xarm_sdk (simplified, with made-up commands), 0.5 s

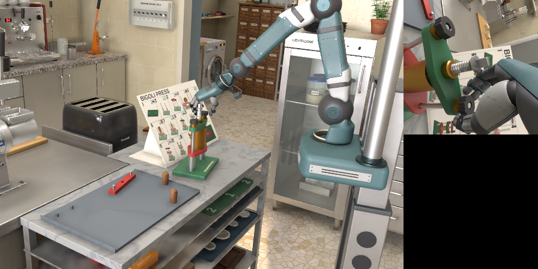R 539 -69 213, 15 -38 -91, 93 36 0, 37, tips 15 21 124, 24 72 126, 6 73 126. Base. Camera 110 1444 670, 26 -91 -33, -95 -29 6
arm.set_servo_cartesian([538.9, -69.4, 212.6, 179.8, 24.1, 111.0])
arm.set_gripper_position(325)
arm.move_thumb(14.8, 20.9, 124.1)
arm.move_index(24.0, 72.4, 125.8)
arm.move_middle(6.1, 72.9, 125.6)
base.move(0.0, 0.0, 0.0)

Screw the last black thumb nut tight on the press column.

arm.set_servo_cartesian([539.3, -69.2, 212.2, 179.9, 24.0, 111.0])
arm.set_gripper_position(90)
arm.move_thumb(14.9, 29.4, 124.9)
arm.move_index(24.1, 61.1, 125.8)
arm.move_middle(6.1, 62.6, 125.7)
base.move(0.1, 0.0, 0.0)
